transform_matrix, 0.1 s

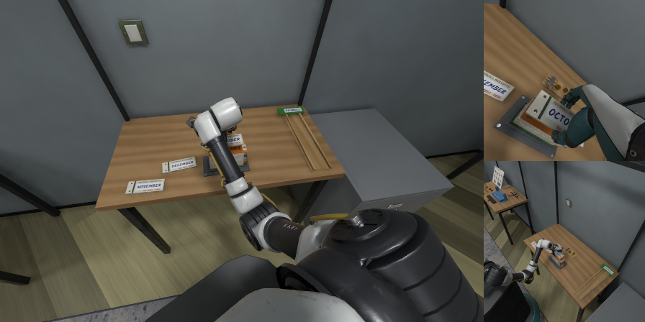R 549 -303 143, -2 -5 -100, 92 -40 0, 52, tips 16 12 124, 24 78 125, 6 78 125, -10 43 56, -22 42 51. Base. Head -34 49. Camera 70 -48 662, 52 -37 -77, -56 -83 2
matrix: 0.401 0.916 -0.022 0.549 0.915 -0.402 -0.048 -0.303 -0.052 -0.001 -0.999 0.143; gripper: 0.052; thumb: 0.016 0.012 0.124; index: 0.024 0.078 0.125; middle: 0.006 0.078 0.125; ring: -0.010 0.043 0.056; little: -0.022 0.042 0.051
base: 0.000 0.000 0.000
head: -0.598 0.849

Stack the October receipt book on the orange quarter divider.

matrix: 0.401 0.916 -0.021 0.547 0.915 -0.402 -0.048 -0.302 -0.052 -0.001 -0.999 0.142; gripper: 0.037; thumb: 0.016 0.024 0.123; index: 0.024 0.072 0.125; middle: 0.006 0.072 0.124; little: -0.022 0.042 0.050
head: -0.597 0.849
